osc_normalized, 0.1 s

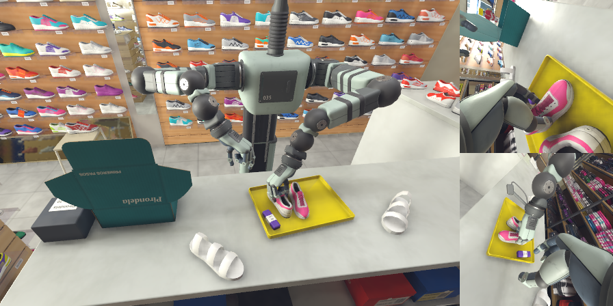R 447 -191 164, 7 1 -100, 44 90 4, 29, tips 13 11 104, 13 68 106, 5 36 62, -8 34 55. L 477 -63 38, 27 18 -95, -25 96 11, 19, tips 13 -15 105, 13 -58 106, 5 -36 62, -9 -34 56. Base. Camera 954 -274 586, -80 8 -59, 10 99 -1

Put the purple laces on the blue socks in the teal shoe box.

[0.000, 0.000, 0.000, 0.000, 0.000, 0.000, 0.27, 0.000, 0.000, 0.000, 0.000, 0.000, 0.000, 0.000, 0.000, 0.000, 0.000, 0.000, 0.000, 0.000, 0.000, 0.000, 0.000, 0.000, 0.000, 0.95, 0.006, -0.046, -0.013, 0.006, 0.044, -0.018, 0.000, 0.000, -0.010, 0.000, 0.000, -0.006, 0.000, 0.000, 0.000]
